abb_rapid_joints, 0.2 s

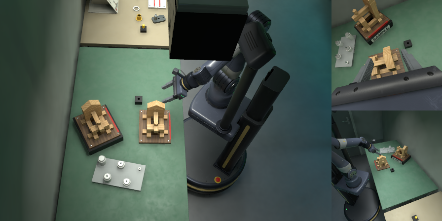R joints -75 -8 119 -43 39 -115, 244 309 250, 56 42 -71, 60 -80 0, 70. Torso joints 505. Base. Camera -203 1100 1620, 24 -45 -86, -81 -58 8
MoveAbsJ [-74.6,-8.3,119.1,-43.0,39.2,-115.5], vmax, fine, tool0;
g_MoveTo 70.4;
Set_torso [505.0];
Set_base [0.0,0.0,0.0];

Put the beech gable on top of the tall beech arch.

MoveAbsJ [-77.6,-13.5,120.1,-41.2,44.3,-116.6], vmax, fine, tool0;
g_MoveTo 78.3;
Set_base [0.0,-0.1,0.0];
